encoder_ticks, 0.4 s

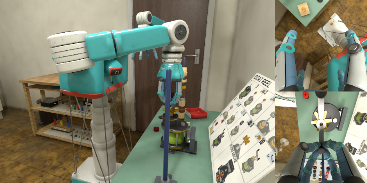R joints 74 67 -55 96 -88 100 -93, 488 -326 194, -1 -1 -100, 75 -66 0, 11, tips 0 -11 123, 13 0 123, 0 13 123, -12 0 122. L joints 105 44 -56 124 -62 98 17, 275 84 307, 0 0 -100, 0 -100 0, 126, tips 0 73 123, 73 0 123, 0 -73 123, -73 0 123. Torso joints 370. Base. Camera 560 -841 372, -33 91 -27, 94 33 -2
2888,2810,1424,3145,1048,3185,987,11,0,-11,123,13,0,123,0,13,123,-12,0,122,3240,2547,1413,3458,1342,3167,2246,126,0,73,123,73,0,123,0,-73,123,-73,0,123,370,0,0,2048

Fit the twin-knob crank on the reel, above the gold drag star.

2869,2806,1418,3149,1034,3165,986,0,0,11,108,-17,0,100,0,-19,99,16,0,101,3240,2547,1413,3458,1342,3167,2246,126,0,73,123,73,0,123,0,-73,123,-73,0,123,370,0,0,2048
